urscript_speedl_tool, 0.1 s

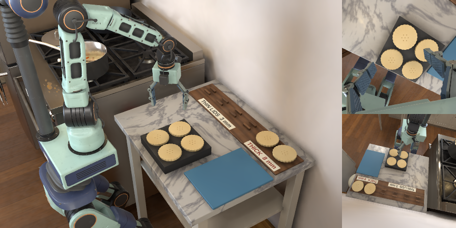R -47 950 1277, 1 100 0, 96 -1 -27, 117. Base. Camera 1941, -3 62 79, 100 4 0

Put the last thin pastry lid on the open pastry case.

speedl(in_tool([-0.006, -0.012, 0.003, 0.00, 0.00, 0.00]), a=5)
rq_move(0)
set_base([0.000, 0.000, 0.00])
